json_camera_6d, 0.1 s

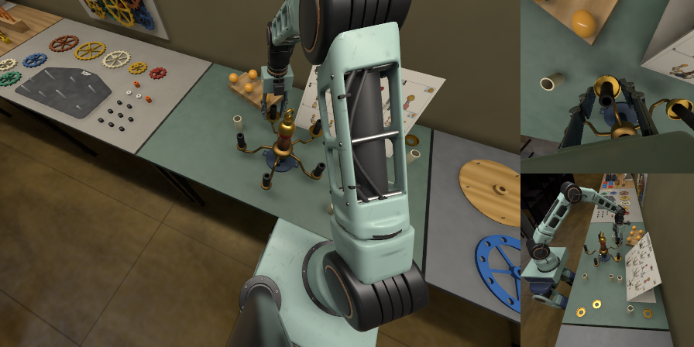R 52 -241 760, 0 44 90, 99 -14 7, 56. Base. Camera 683, 0 -44 -90
{"arm": {"position": [0.052, -0.241, 0.760], "rotation": [-0.155, -0.887, 0.435, 0.988, -0.137, 0.072], "gripper": 0.056}, "base": [0.000, 0.000, 0.000]}

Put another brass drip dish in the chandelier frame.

{"arm": {"position": [0.052, -0.240, 0.761], "rotation": [-0.155, -0.887, 0.435, 0.988, -0.137, 0.072], "gripper": 0.078}, "base": [0.000, 0.000, 0.000]}
